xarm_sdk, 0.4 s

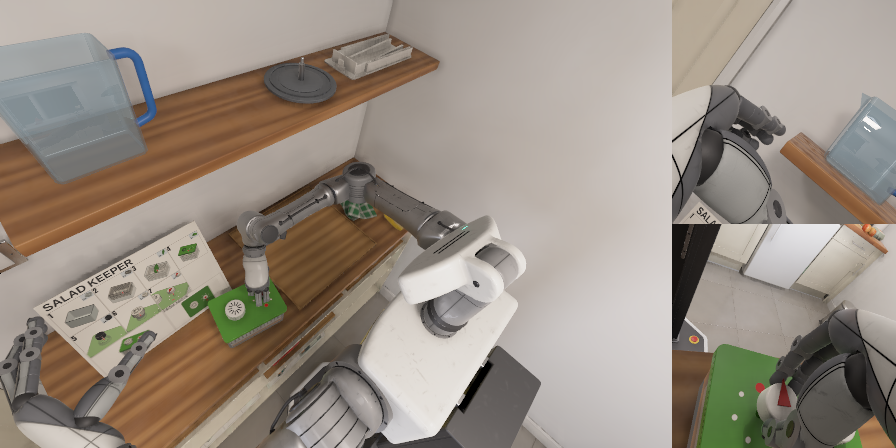R 468 90 147, 1 2 -100, -82 57 1, 29, tips 15 28 134, 26 72 135, 7 73 135, -11 46 60. L 361 411 635, 77 -63 -15, -64 -73 -24, 104, tips 9 10 133, 25 -112 135, 6 -113 135, -11 -113 131. Base. Camera 91 331 1083, 35 -52 -78, -70 -70 15
right.set_servo_cartesian([467.7, 90.3, 147.2, 179.6, 1.2, -124.8])
right.set_gripper_position(234)
right.move_thumb(14.9, 27.8, 133.7)
right.move_index(25.8, 72.3, 135.3)
right.move_middle(6.5, 72.8, 134.9)
right.move_ring(-10.7, 46.3, 60.1)
left.set_servo_cartesian([361.4, 410.7, 634.7, -122.6, -73.3, -97.8])
left.set_gripper_position(850)
left.move_thumb(8.8, 9.9, 133.1)
left.move_index(24.9, -112.5, 134.8)
left.move_middle(6.5, -112.6, 135.3)
left.move_ring(-11.4, -113.1, 131.3)
base.move(0.0, 0.0, 0.0)

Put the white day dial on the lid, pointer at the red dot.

right.set_servo_cartesian([467.7, 90.2, 125.9, 179.6, 1.8, -124.9])
right.set_gripper_position(110)
right.move_thumb(12.9, 41.8, 130.6)
right.move_index(24.8, 66.0, 133.9)
right.move_middle(6.3, 66.9, 132.9)
right.move_ring(-10.6, 45.4, 60.8)
left.set_servo_cartesian([361.6, 410.9, 634.7, -122.4, -73.3, -97.9])
base.move(0.0, -0.1, 0.0)
